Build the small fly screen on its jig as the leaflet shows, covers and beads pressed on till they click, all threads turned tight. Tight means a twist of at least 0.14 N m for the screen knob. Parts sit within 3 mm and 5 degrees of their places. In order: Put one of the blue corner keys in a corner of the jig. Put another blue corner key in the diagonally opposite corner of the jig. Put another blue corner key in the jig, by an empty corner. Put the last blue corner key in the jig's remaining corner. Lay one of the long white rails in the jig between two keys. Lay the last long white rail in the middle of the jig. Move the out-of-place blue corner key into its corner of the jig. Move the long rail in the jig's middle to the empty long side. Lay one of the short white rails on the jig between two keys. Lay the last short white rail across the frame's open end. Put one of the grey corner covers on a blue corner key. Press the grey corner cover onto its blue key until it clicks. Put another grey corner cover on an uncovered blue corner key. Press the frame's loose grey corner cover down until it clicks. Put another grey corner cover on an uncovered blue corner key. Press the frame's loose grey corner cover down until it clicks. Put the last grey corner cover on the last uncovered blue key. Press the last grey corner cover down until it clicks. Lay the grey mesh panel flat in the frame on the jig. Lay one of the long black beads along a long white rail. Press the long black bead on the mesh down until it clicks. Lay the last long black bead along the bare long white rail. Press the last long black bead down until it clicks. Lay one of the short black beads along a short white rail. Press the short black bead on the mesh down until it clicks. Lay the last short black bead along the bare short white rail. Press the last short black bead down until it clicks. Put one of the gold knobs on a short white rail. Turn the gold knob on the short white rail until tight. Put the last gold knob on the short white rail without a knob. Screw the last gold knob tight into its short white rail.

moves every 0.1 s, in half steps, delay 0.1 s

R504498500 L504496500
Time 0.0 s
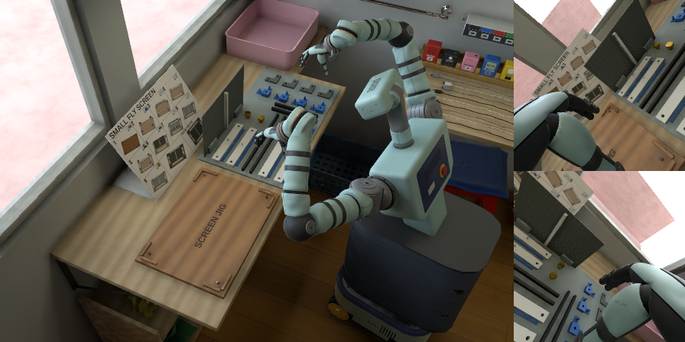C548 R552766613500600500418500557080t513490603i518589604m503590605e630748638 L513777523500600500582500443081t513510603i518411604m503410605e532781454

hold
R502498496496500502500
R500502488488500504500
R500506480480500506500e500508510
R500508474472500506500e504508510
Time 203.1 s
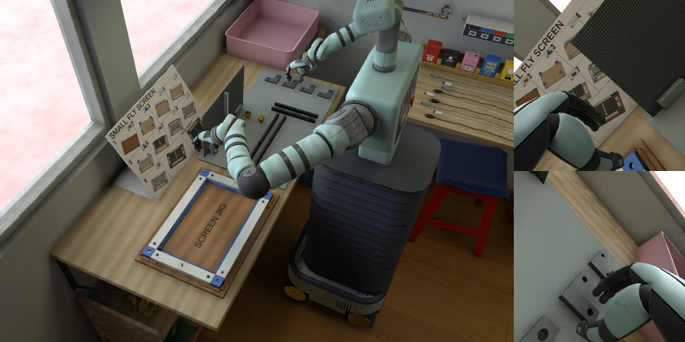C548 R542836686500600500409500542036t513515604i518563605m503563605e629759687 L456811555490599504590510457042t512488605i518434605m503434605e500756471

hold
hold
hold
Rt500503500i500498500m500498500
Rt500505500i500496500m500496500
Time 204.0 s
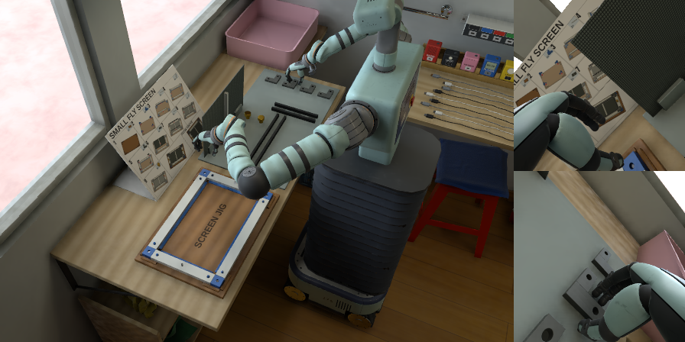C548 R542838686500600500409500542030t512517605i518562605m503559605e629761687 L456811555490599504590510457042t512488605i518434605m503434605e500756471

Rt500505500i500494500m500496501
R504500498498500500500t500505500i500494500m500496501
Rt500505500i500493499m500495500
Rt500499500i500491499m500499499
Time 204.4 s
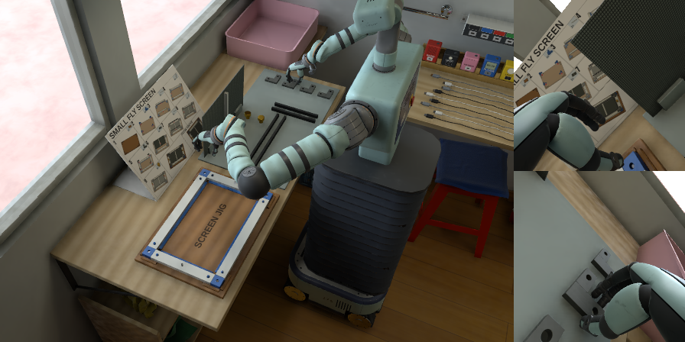C548 R542838686500600500409500542023t512522605i517561606m503555606e629761687 L456811555491599504590510457042t512488605i518434605m503434605e500756471

Ri500492499m500499499
Rt500502500i500499500
Rt501508498i500497499m500497499
Rt501515496i500493498m500495499
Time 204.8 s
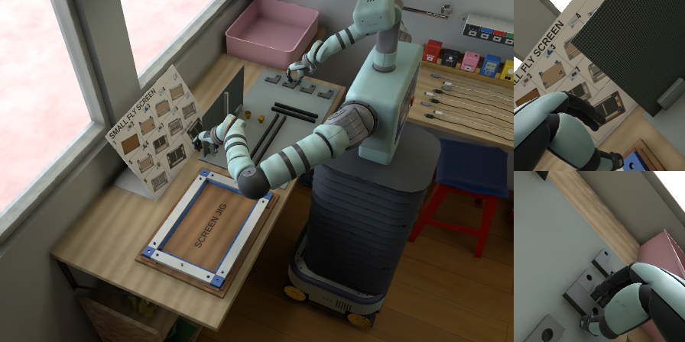C548 R542838686500600499409500542019t513522605i518555606m503554605e629761687 L456811555490599504590510457042t512488605i518434605m503434605e500756471

R502496498t502518495i500490497m500493498
R502476498
R500452492t501516495i499490497
R494440466
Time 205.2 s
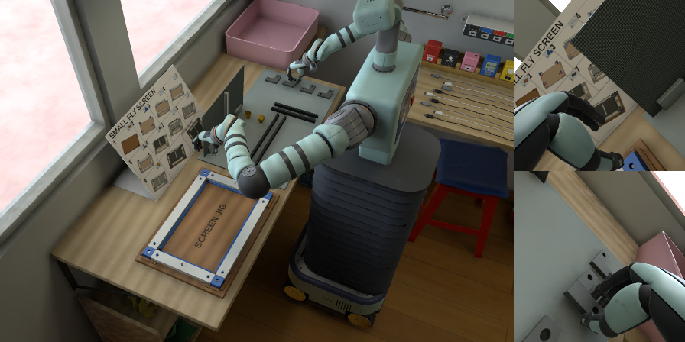C548 R542835686500600499409500542017t513525604i518555605m503554606e629759687 L456811555491599504590510457042t512488605i518434605m503434605e500756471

R488442436e486488504
R480458416e472510502
R478478404e462536496
R478492400500502500500e454554490 L500498498
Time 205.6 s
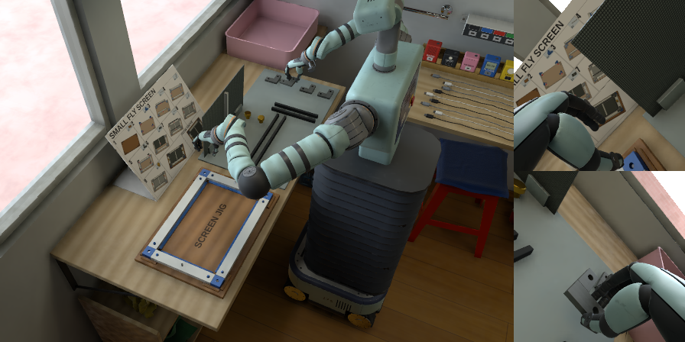C548 R538825671500600500409500542017t513525604i517555605m503554605e627757688 L457811555490599504590510457042t512488605i518434605m503434605e500756471

R476494400
R478496400
R478496398
R478496398
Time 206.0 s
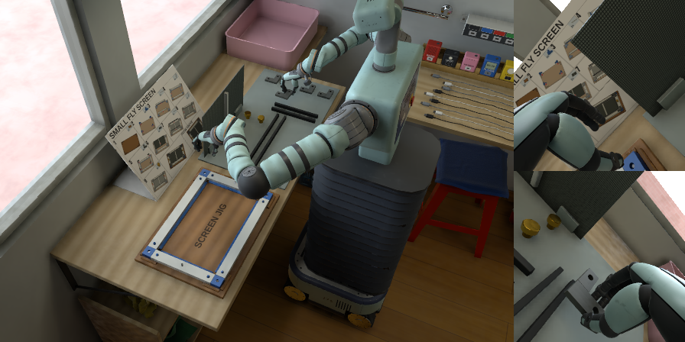C548 R533825649500600500410500543017t513525604i517555605m503554605e616770685 L456811555490599504590510457042t512488605i518434605m503434605e500756471

R478496400
R478496400e426556448
R478496400e426552442
R478496400e430552432
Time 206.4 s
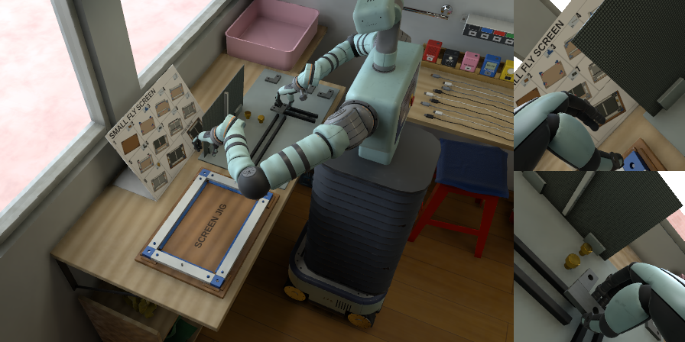C548 R527824627500600500410500543017t513525604i517555605m503554605e600784675 L456811555490599504590510457042t512488605i518434605m503434605e500756471

R480496402e434548424
R480494402e438542418
R478496402e442536412
R480496404e450528412
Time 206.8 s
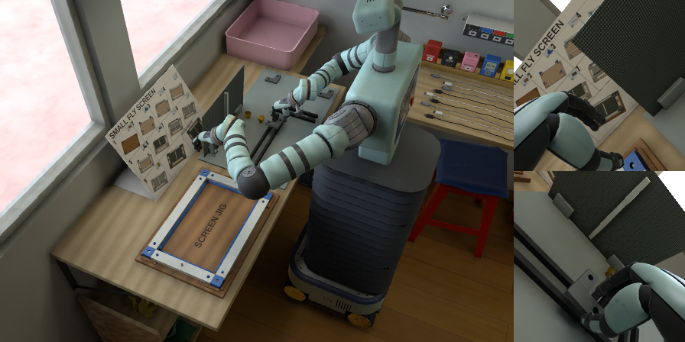C548 R522824605500600500410500543017t513525604i517555605m503554605e586795658 L456811555491599504590510457042t512488605i518434605m503434605e500756471

R482496412t500515495e458520418
R486496426500502502500e466512432
R490496444e474506448
R496496470
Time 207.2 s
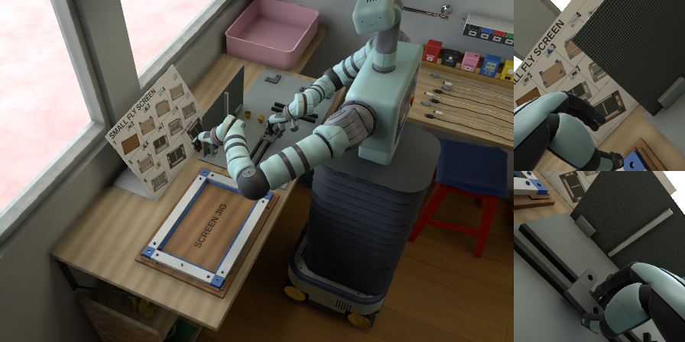C548 R518824587500600500410500544017t513525604i517554605m503554605e576800640 L456811554491599504590510457042t512488605i518434605m503434605e500756471

hold
hold
hold
R502496500
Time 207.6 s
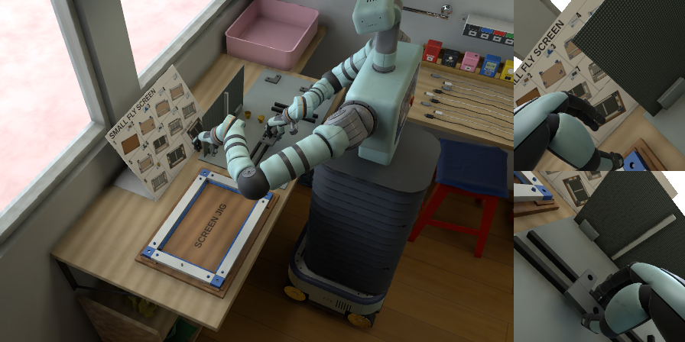C548 R517824584500600500410500544017t512525604i517554605m503554605e574800637 L456811555491599504590510457042t512488605i518434605m503434605e500756471

hold
R502498500 B500502500
B499507500
B498514500
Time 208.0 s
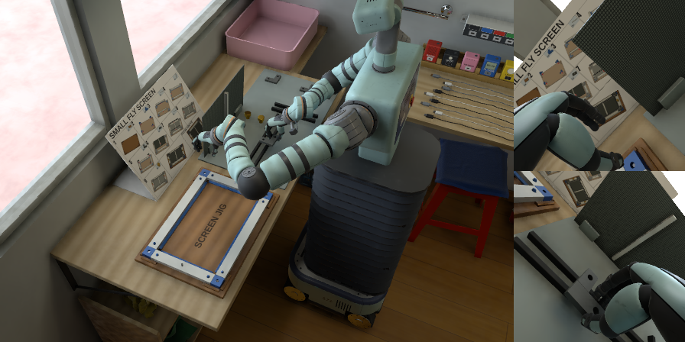C548 R517824584500600500410500544017t512525604i517554605m503554605e574800636 L456811554490599504590510457042t512488605i518434605m503434605e500756471

B497521500
B496529500
B496536500
B495542501
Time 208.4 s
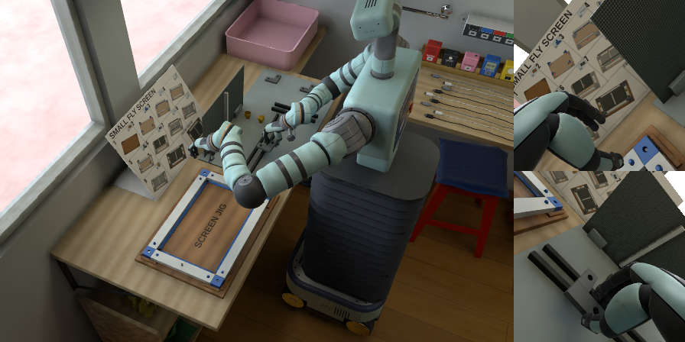C548 R514824574499600500410500544017t512525604i517554605m503554605e572800628 L453811545490599504590510457042t512488605i518434605m503434605e497756462

B494547501
B493553500
B493558500
B492562501
